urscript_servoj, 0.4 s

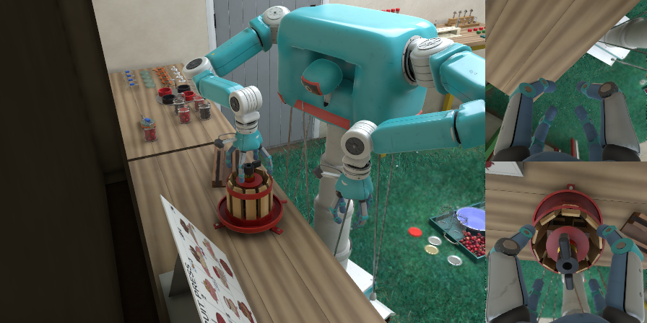R joints 64 25 -68 105 -111 95 55, 366 -46 1015, -1 2 -100, -85 -52 0, 111, tips 0 -62 123, 62 0 123, 0 62 123, -62 0 123. L joints 73 76 -93 132 -104 67 -34, 324 292 1019, 1 0 -100, -31 -95 0, 44, tips 0 29 123, 28 0 123, 0 -29 123, -28 0 123. Torso joints 602. Base. Camera 986 734 1664, -51 -67 -53, -78 62 -3
servoj([1.1098, 0.4443, -1.1782, 1.8251, -1.9385, 1.6513, 0.9650]) # right
rq_move(30) # right
set_thumb([0.000, -0.062, 0.123]) # right
set_index([0.062, 0.000, 0.123]) # right
set_middle([0.000, 0.062, 0.123]) # right
set_ring([-0.062, 0.000, 0.123]) # right
servoj([1.2761, 1.3183, -1.6218, 2.3006, -1.8176, 1.1610, -0.6000]) # left
rq_move(166) # left
set_thumb([0.000, 0.029, 0.123]) # left
set_index([0.028, 0.000, 0.123]) # left
set_middle([0.000, -0.029, 0.123]) # left
set_ring([-0.028, 0.000, 0.123]) # left
set_torso([0.602])
set_base([0.000, 0.000, 0.0000])

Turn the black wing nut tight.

servoj([1.1251, 0.4663, -1.1724, 1.8038, -1.9276, 1.6561, 0.9252]) # right
rq_move(29) # right
set_thumb([0.000, -0.062, 0.124]) # right
set_middle([0.000, 0.063, 0.123]) # right
set_ring([-0.063, 0.000, 0.123]) # right
set_base([0.000, 0.000, -0.0001])
